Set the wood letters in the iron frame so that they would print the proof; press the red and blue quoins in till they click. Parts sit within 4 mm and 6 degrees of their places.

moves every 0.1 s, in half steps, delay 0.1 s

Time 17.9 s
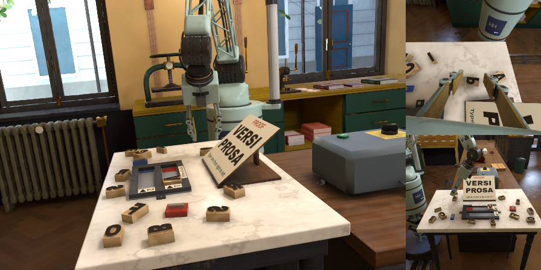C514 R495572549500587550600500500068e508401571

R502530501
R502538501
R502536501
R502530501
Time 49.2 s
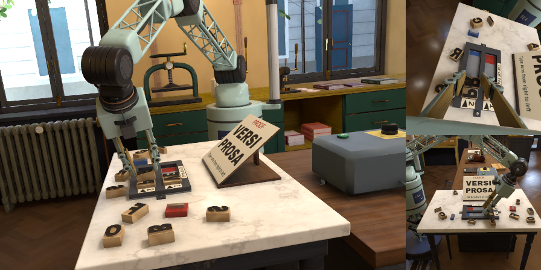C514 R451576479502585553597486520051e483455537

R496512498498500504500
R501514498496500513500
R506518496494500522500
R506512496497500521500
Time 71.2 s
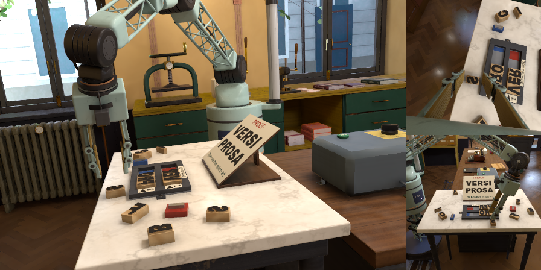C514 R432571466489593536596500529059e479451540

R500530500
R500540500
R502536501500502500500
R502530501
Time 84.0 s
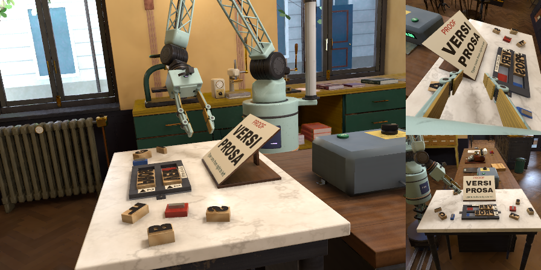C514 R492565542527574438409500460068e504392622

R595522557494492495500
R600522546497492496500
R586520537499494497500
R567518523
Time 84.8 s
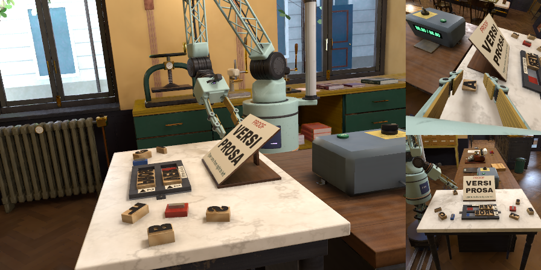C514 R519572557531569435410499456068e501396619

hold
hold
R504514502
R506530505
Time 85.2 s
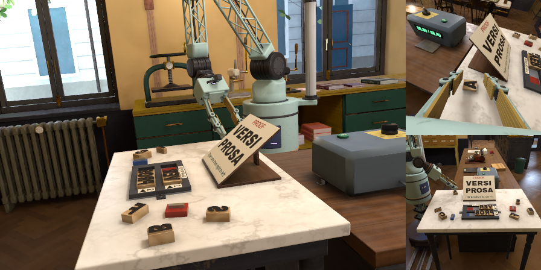C514 R519572557532569436411499455068e500396619

R505538504
R503536504501500498500
R504530502
R502522501
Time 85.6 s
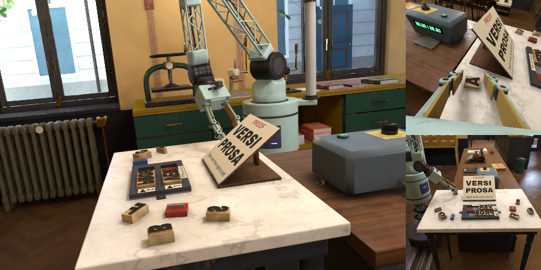C514 R520580558533569436411500455068e494403614

R500510500
hold
hold
R502500501500500500478
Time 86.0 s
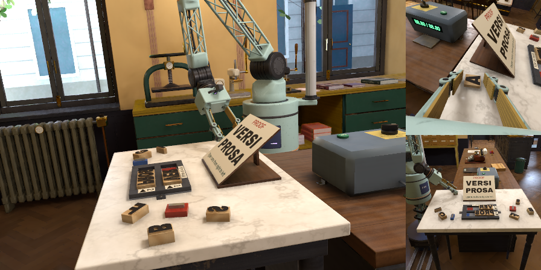C514 R521582558533569436411501455068e492406612

hold
hold
hold
hold
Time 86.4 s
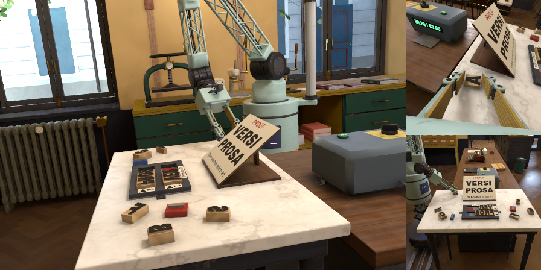C514 R521582558533569436411500455051e492406612

hold
hold
R500500500500500500494
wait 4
R495478497
R488454492
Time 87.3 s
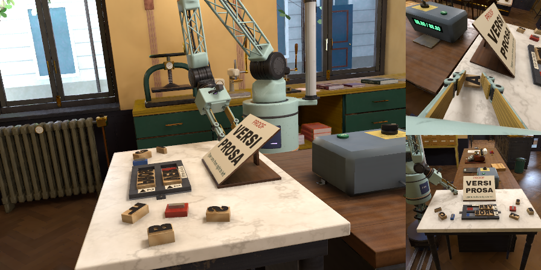C514 R520581558533569436411501455050e493404613

R470436479500502500500
R451432463501504498500
R432440452502506496500
R420450446500510496500
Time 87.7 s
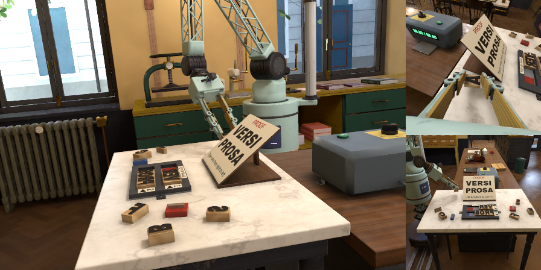C514 R513568553533570436410502456050e501395620

R414464439499512497500
R414472439499512497500
R413482436499514497500
R411488435497514496500
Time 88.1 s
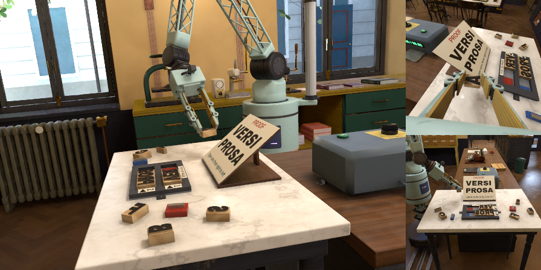C514 R494561540531570436408506462050e503392623

R410494434497514496500
R409498436499514497500
R410504434498514499500
R411508435496514498500
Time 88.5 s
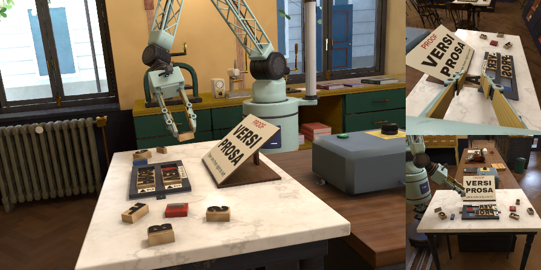C514 R475560526529570435405511469050e497398619

R411514435496514498500
R411522435497514496500
R416532439499514497500
R424540446498512499500
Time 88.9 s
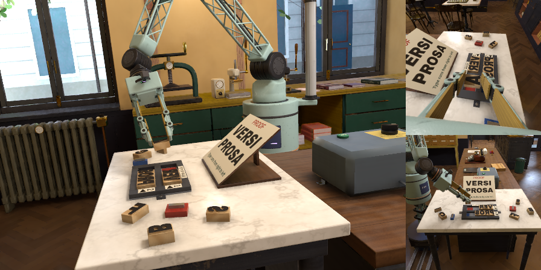C514 R456563512527570433404514476050e489408613

R448540461496510500500
R469538476
R487526489
R497518496
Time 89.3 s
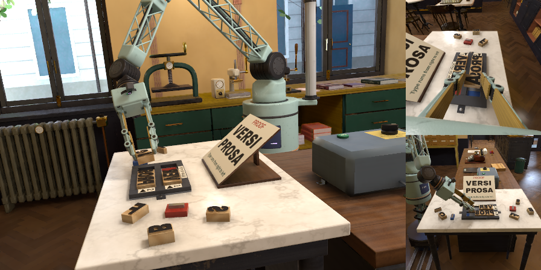C514 R446571504525569432403515480050e481418607

hold
R502504501
hold
hold
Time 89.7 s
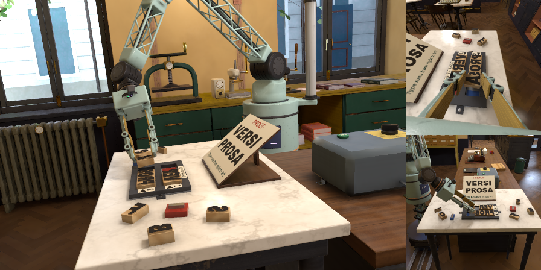C514 R446573504523568431403514481050e480420607

hold
R500510500
R500520500
R500524500
R500522500499500502500
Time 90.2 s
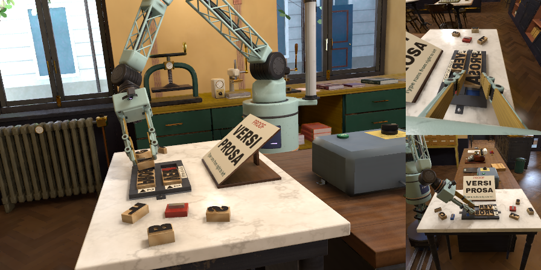C514 R446576504524568431403515481050e479422605

R498516499
R496512498500502504500
R501512498498502514500
R506516496496500522500
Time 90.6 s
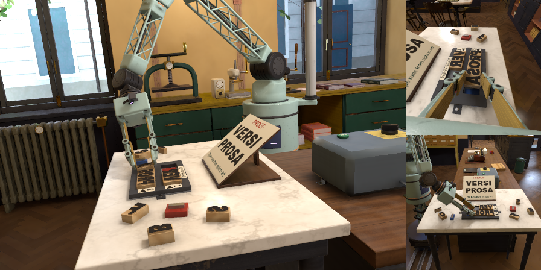C514 R445579504521569430402512481050e478423605

R507512499498500517500
R504508500502496505510
R503504499501496503508
hold
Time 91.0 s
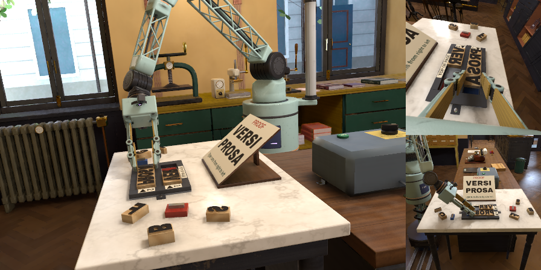C514 R447581504513569429402500482050e481421603

hold
hold
hold
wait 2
R500480500
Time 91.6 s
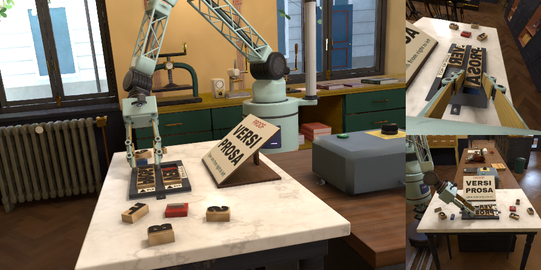C514 R447581503514569429402500481059e481421603

R504458495500502500509
R518444476503504499500
R533444449504506500500
R547456430506508501500
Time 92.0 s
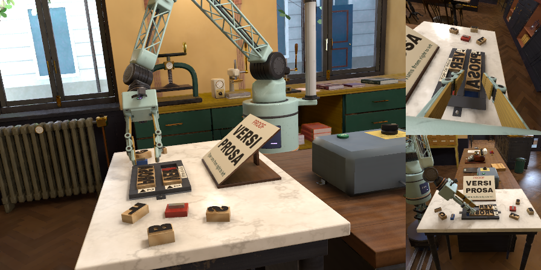C514 R448574502513569429402500482065e486416604

R554466420505510503500
R557478414505510503500
R558484412506512501500
R559486415504512500500
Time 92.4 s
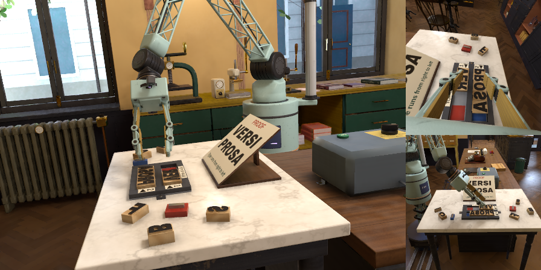C514 R461566483507573432401500490068e503411594

R560490413504510502500
R558494412504510502500
R560496413504510502500
R560498413504510502500
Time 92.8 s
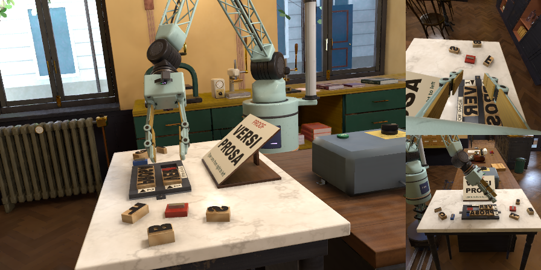C514 R474564464502576435400501498068e516412584

R557500414504510502500
R553504417504510500500
R552506421503510499500
R547504425502508501500
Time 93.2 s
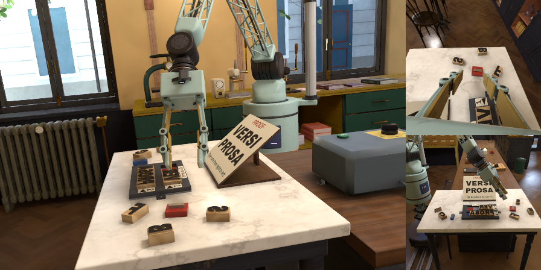C514 R485565448498579439400500504068e524415576

R544508432502506501500
R541510433502506501500
R545514431500506500500
R544520432500506500500
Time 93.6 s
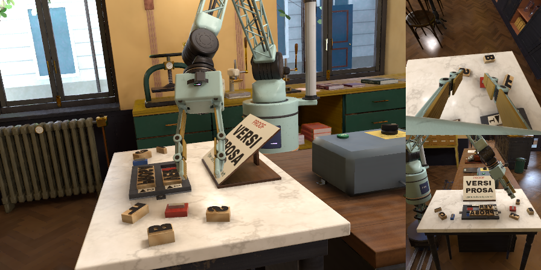C514 R495567434495581441400500509068e532422567

R533522449500504500500
R520518472
R509512486
R503508495
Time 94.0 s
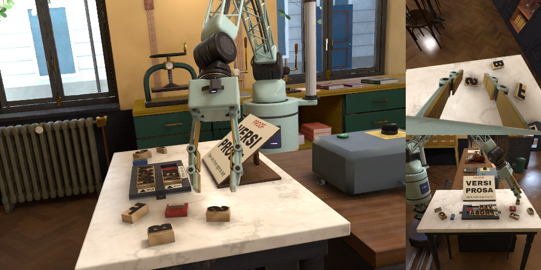C514 R503571423493581442401500512068e537429559

hold
hold
hold
R500502500
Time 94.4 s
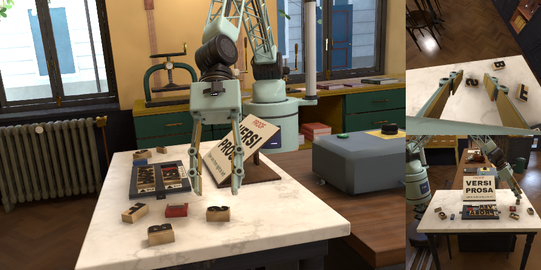C514 R503572422493581442401500512068e537430559

hold
R498502499
hold
hold
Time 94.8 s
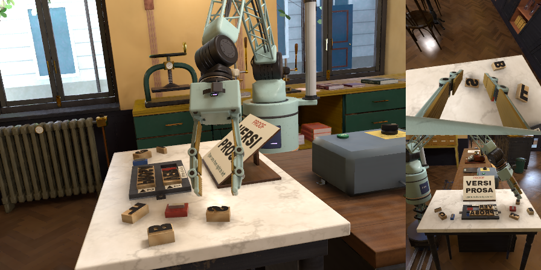C514 R503572422493581442401500512068e537430559

hold
R499514502
R499530502
R499538502
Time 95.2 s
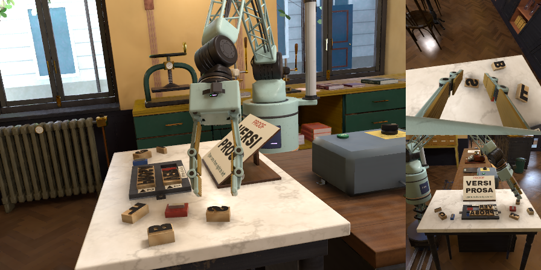C514 R503574423493581442401500512068e536431558

R499534502
R499528502
R500524500
hold
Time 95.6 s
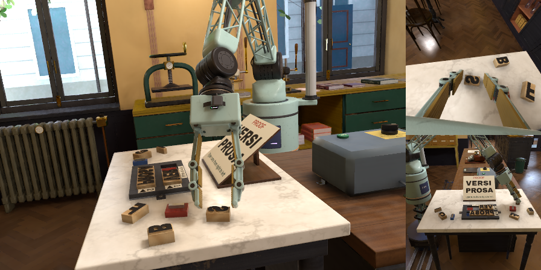C514 R503581423493581442401500512068e536434556

hold
R500498500
R500500500500498500478
hold
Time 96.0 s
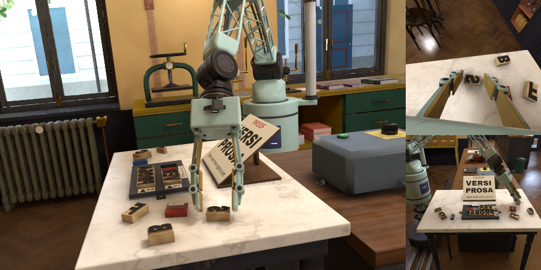C514 R503582423493581442401500512068e536435556

R500500500500500500500
hold
hold
hold
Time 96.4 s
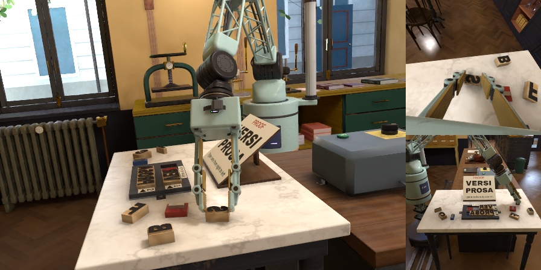C514 R503582423493581442401500511051e535435556

R500500500500500500494
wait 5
R500498500
hold
hold
hold
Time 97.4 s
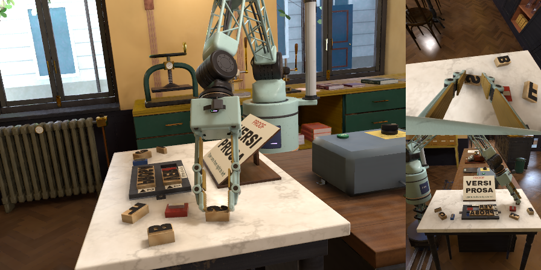C514 R503582423493581442401500511050e535435556

R497480505499498502500
R493462514500492504500
R488456525503482508500
R486466529508472511500
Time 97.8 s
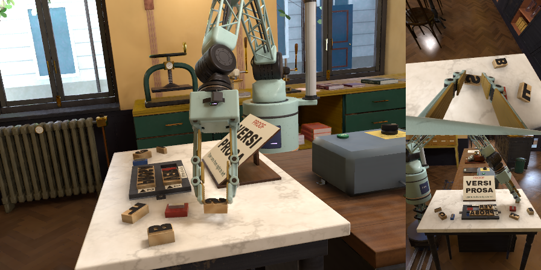C514 R502576425493580441400497507050e535432558

R486476529510468511500
R485480531509466513500
R484484528509466513500
R486484529509464513500
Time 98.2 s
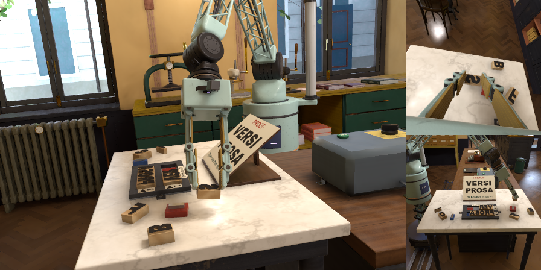C514 R498571431499583445402487483050e532427563

R487486527509464513500
R486490524507466512500
R485492526508466511500
R487492527508466511500
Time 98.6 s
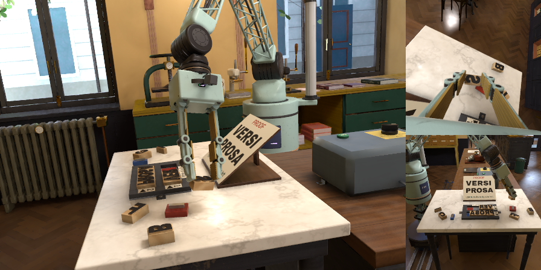C514 R495568437504587450412479457050e529425566

R488494525507466512500
R488494525507466512500
R488492525510464511500
R488492525508464511500
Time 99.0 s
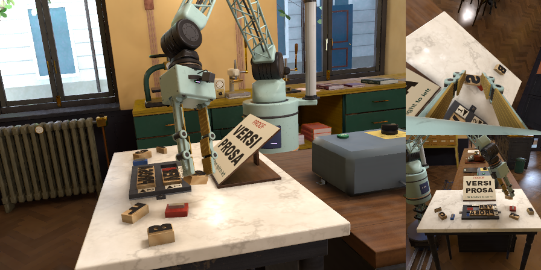C514 R493567442508589456428475435050e525424568

R486496524508466511500
R488496525508466511500
R489496523508464511500
R489496523506464510500
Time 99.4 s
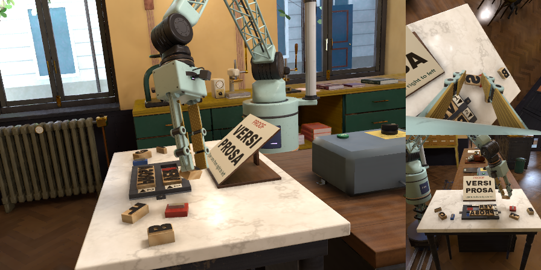C514 R490565448511593464451474417050e523424569

R486496524507464508500
R486498524509464509500
R487498523509464509500
R489498523507466508500
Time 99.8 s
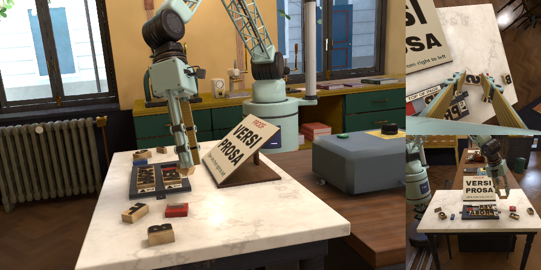C514 R486565454514595473481476405050e520426569

R489496523507464508500
R489496523507464508500
R489498523510464507500
R489498523510464507500
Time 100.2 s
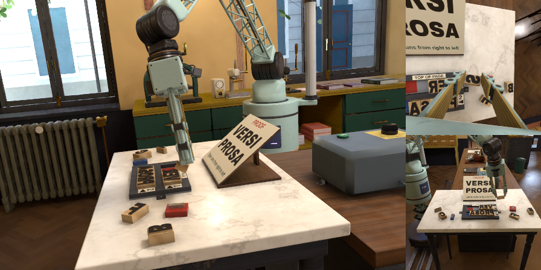C514 R484564458514597481505480402050e519427568

R489500523511464505500
R489500523509464504500
R489502523509464504500
R489500523509464504500
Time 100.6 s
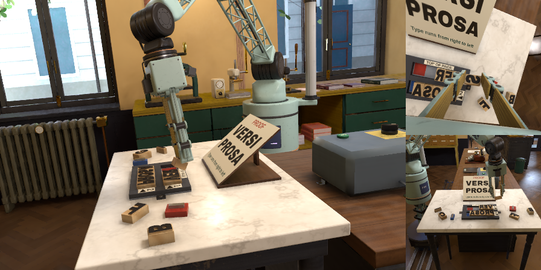C514 R482564463514599491533486406050e518430567

R489500523512464503500
R488500525512464503500
R490500524513464502500
R490502524513464502500
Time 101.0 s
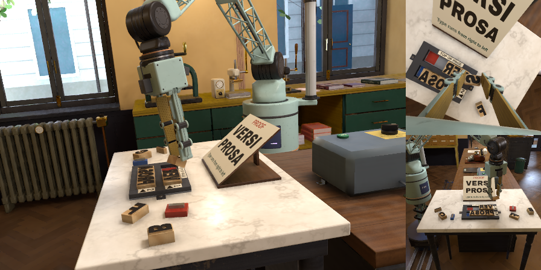C514 R479564469513599501557494418050e517433565

R489504523513464502500
R489502523512464499500
R490500526513464500500
R490504526514464498500
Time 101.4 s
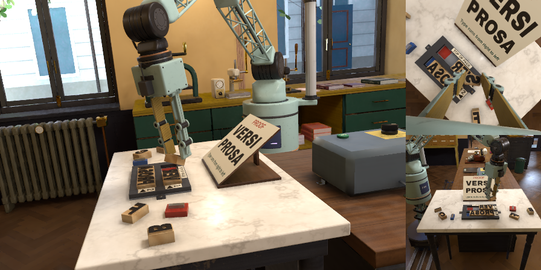C514 R477564474511599512577499437050e516437562

R490504526514466498500
R488504525515466496500
R490504526515466496500
R488508525517466497500
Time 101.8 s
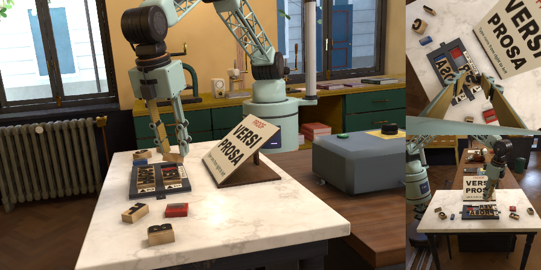C514 R474564479508597524591502459050e516442559

R488506525518466495500
R488506525519466493500
R486508529520466492500
R486508529520468492500
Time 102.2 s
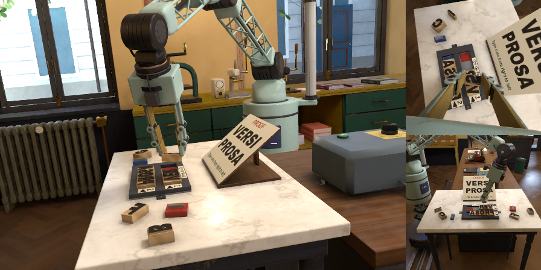C514 R471566485505593537599501484050e516449555

R488510530520468490500
R488512530520470490500
R486514529520472490500
R487516531521474488500
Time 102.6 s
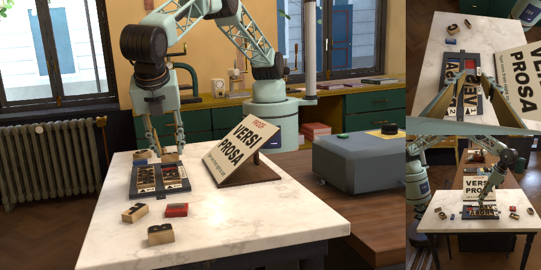C514 R468568491501587550600494507050e515457551

R487518527518480491500
R490520520512488493500
R495514511508496497500
R497512505
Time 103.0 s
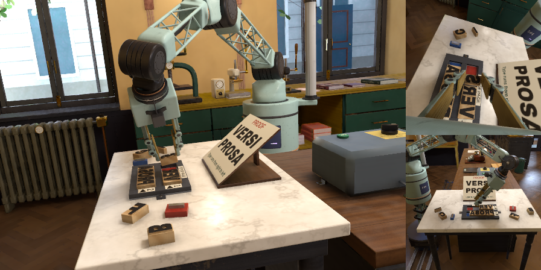C514 R466571496500581559597486519050e513466548

hold
hold
hold
R502510501
